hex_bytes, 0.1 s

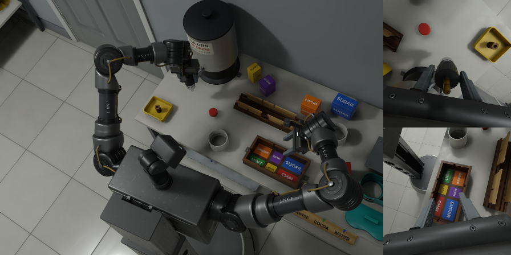R 79 1621 731, -53 85 5, 9 0 100, 50. L -294 1618 1067, 0 100 0, -99 0 17, 53. Base. Camera 2540, -15 88 45, 99 17 0

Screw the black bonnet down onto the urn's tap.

8008008008008008008AA8008008008008006BA847800800800
